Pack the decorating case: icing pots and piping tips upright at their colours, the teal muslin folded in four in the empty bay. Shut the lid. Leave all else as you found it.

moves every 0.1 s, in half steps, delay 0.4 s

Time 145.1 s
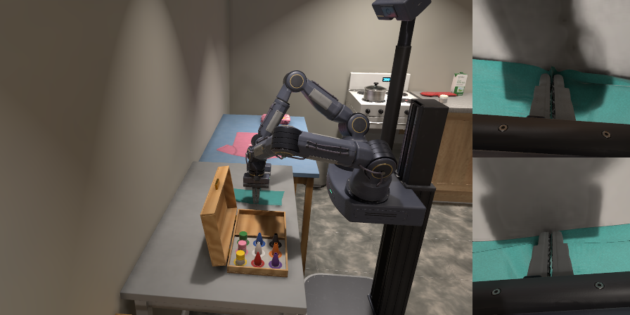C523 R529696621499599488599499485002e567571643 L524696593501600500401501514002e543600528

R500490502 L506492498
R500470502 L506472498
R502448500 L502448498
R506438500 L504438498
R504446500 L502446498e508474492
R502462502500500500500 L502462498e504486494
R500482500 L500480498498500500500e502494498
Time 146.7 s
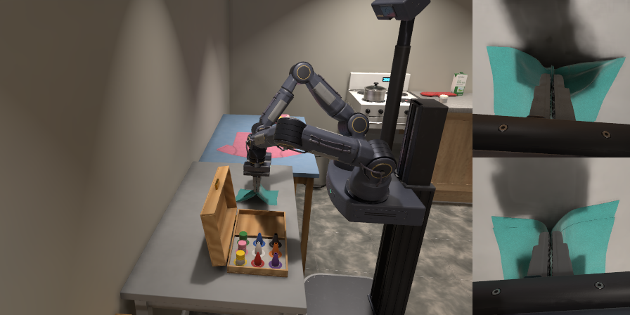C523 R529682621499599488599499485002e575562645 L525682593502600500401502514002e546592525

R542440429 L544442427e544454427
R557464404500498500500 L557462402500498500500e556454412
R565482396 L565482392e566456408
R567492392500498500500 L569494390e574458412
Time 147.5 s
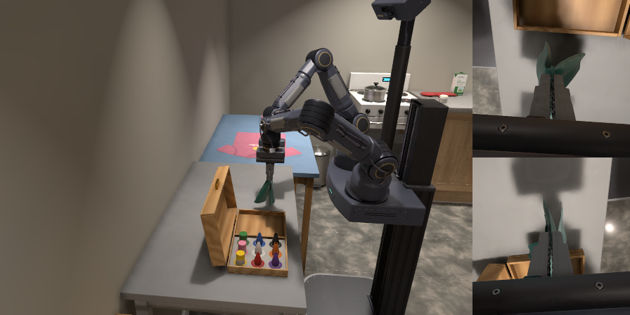C523 R542658598499599488599500486002e591548638 L538658570501600500401501513002e561572504

R547510393500498500500 L549508391500498500500e607462461
R512524410500498502500 L514524410498498502500e563486472
R476540433500498506500 L478538431498498506500e517514476
R447550461500500508500 L447546459500500508500
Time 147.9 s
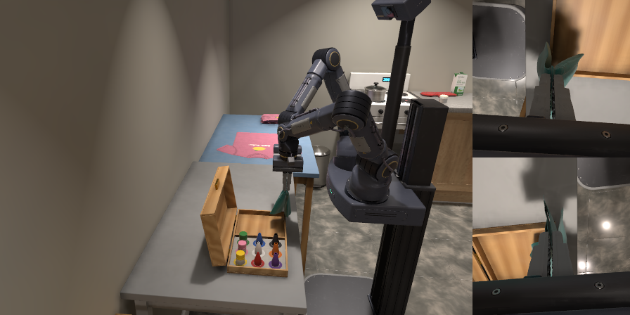C523 R555657575499599488599500487002e596546625 L552658547501600500401501512002e582563488

R434552484500500508500 L433548482500500508500
R426552498500500508500 L428548496498500508500
R424550504500500508500 L428548500498500510500
R430546504500500508500 L434544502500500510500
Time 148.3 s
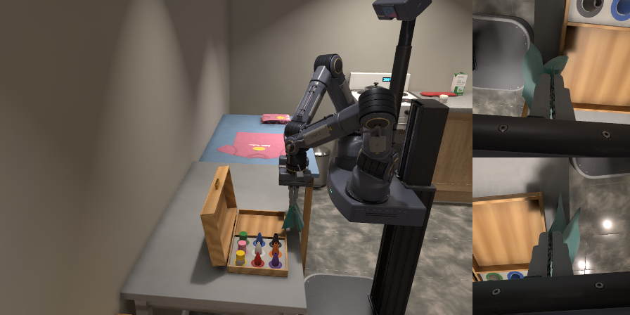C523 R555663557496599489599502489002e594550610 L552663529498600501401498511002e596560481

R436544506500500508500 L438540504500500508500e452550495
R442542508500500510500 L444536503500500508500
R446538507500500510500 L450534505500500510500
R448538507500500510500 L450534505500500510500
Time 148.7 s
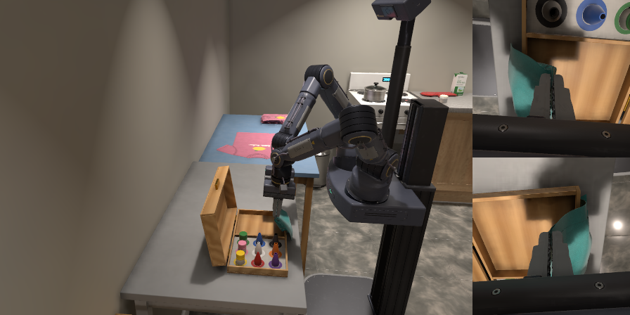C523 R540673556492599489599507488002e585559604 L536674528493600501401493511002e584570479

R450538509500500508500 L452532505500500508500
R450538509500500508500 L454534505500500508500
R450536509502500508500 L454534505500500510500
R454534507502500508500 L456530505500500510500e474538505
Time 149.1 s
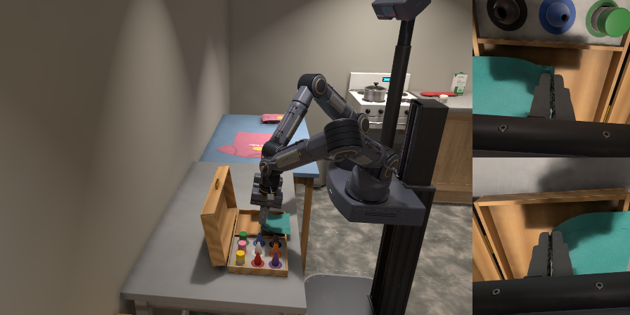C523 R528682557486598489598513488002e578568601 L525682529488599501401488511002e575580479

R462528507500500508500 L462524505
R478516507 L480514503500498504500
L494504502
L502500502500500502500
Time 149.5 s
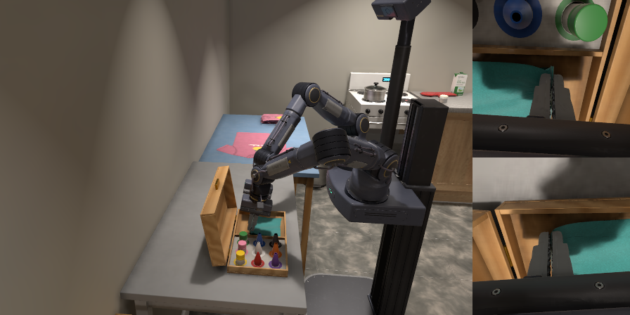C523 R517689558481598490598518489002e573576599 L514690530482598502402482511002e568587481

hold
R500500502500500500518 L502500500500500500518
hold
hold
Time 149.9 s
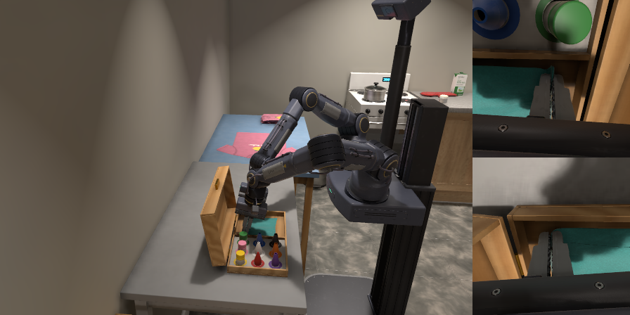C523 R513692558478597490597521489002e570580598 L510693531480598502403479510002e565591481

hold
hold
hold
R504494502 L504494502
R510476502 L510476502
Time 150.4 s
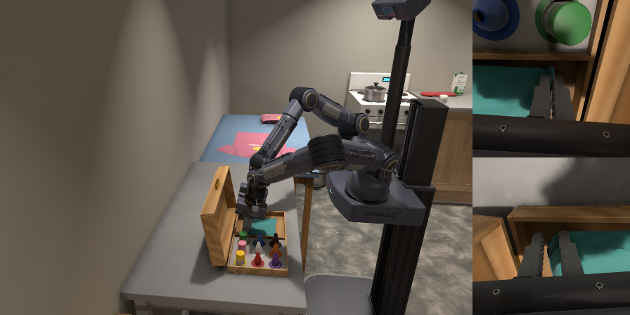C523 R513693558478597490597521489020e570580598 L510693530480598502403479511002e565591481

R518456500500500498500 L518456502500500498500
R532438497500500494500 L532436499500500494500
R544428497500500490540 L542426497498500490540
R554414497498500486540 L554414497498500484540e544448493
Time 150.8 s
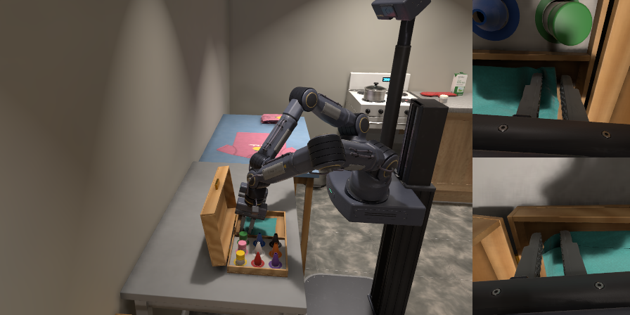C523 R513692558478597490597521489020e570580599 L510693531480598502403479511020e565591481

R560412496498500482540 L560412496498500482540e546452495
R552424497500500482540 L552426497500500482540
R538444497500500486540 L540444499500500486540
R520470499500500492540 L522470499500500492531
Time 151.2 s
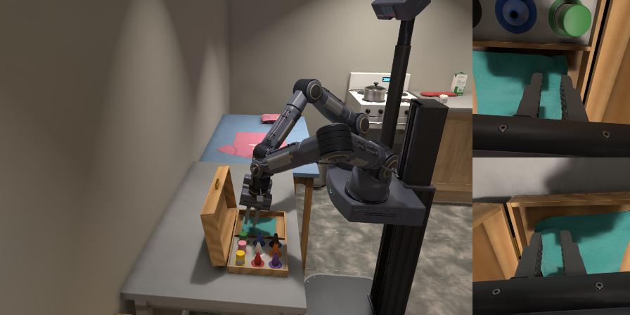C523 R519681558482598490598517489020e575571601 L516681530483599502402483511020e571582481

R508492500500500496540
R502498502500500500534
hold
R502498502
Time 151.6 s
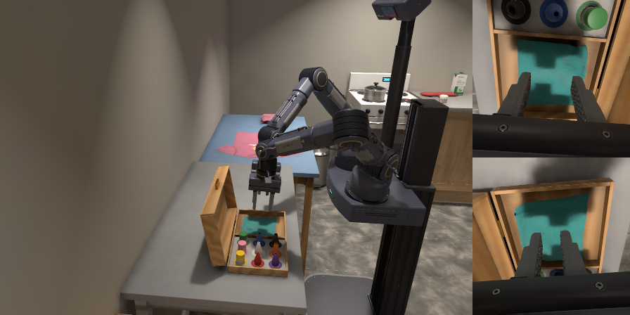C523 R529665557493599489599506488021e580562608 L526665529495600501401495511053e580572480

hold
L502498502
hold
hold
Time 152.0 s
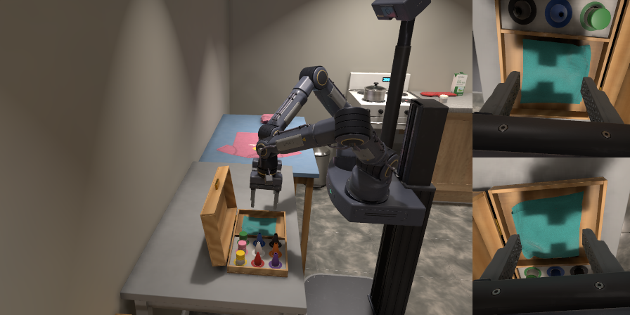C523 R530664557494599489599505488069e580561608 L527664529496600501401496511069e581572480

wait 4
R509494528500510498500e510486508 L500470502500482500505
R518490558502522498500 L498444502500462500500
R526486587502532498500 L490428502500450500500
R531484605502540496500 L480428501502446498500
R531484613504544494500 L470432499502446498500
R533484615504544494500 L460438497502444500500e492492516
